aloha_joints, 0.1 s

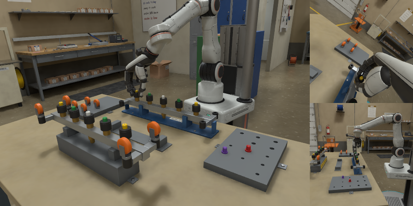R joints -12 4 109 -64 85 81, 558 -34 108, 1 0 -100, 20 -98 0, 23, tips 21 45 177, 34 90 178, 9 89 178, -15 61 80, -31 59 72. Torso joints 403. Base. Camera 1085 815 402, -56 -76 -33, -79 61 -5
[-0.203, 0.068, 1.907, -1.118, 1.475, 1.409, 0.17, 0.021, 0.045, 0.177, 0.034, 0.090, 0.178, 0.009, 0.089, 0.178, -0.015, 0.061, 0.080, -0.031, 0.059, 0.072, 0.403, 0.000, 0.000, 0.000]

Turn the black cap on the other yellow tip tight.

[-0.194, 0.242, 1.692, -1.165, 1.847, 1.534, 0.07, 0.021, 0.050, 0.175, 0.033, 0.089, 0.177, 0.009, 0.087, 0.177, -0.015, 0.060, 0.081, -0.030, 0.058, 0.074, 0.404, 0.000, 0.000, 0.000]
